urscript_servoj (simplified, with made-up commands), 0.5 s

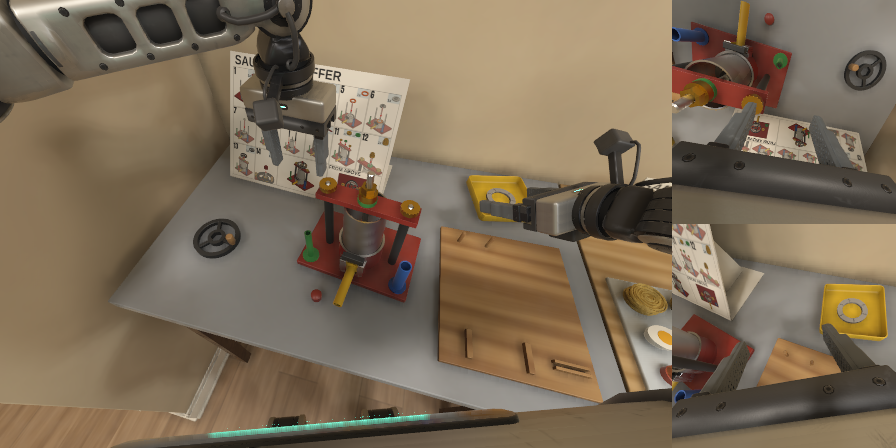R joints 67 98 -94 134 32 -29 55, 402 -332 177, 73 18 -66, 24 -97 0, 89. L joints 93 19 -88 90 -87 93 -131, 449 31 244, 1 0 -100, 39 92 0, 66. Torso joints 464. Base. Head -4 54. Camera 113 -5 528, 59 -4 -81, -7 -100 0
right: servoj([1.1609, 1.7094, -1.6339, 2.3302, 0.5516, -0.5062, 0.9539])
right: rq_move(48)
left: servoj([1.6284, 0.3237, -1.5309, 1.5721, -1.5225, 1.6254, -2.2939])
left: rq_move(103)
set_torso([0.464])
set_base([0.000, 0.000, 0.0000])
set_head([-0.0692, 0.9360])

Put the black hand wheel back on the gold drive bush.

right: servoj([1.1609, 1.7095, -1.6337, 2.3305, 0.5516, -0.5070, 0.9541])
left: servoj([1.5568, 0.5551, -1.5727, 1.6702, -1.5908, 1.5627, -1.5914])
left: rq_move(0)
set_base([0.000, 0.000, -0.0001])
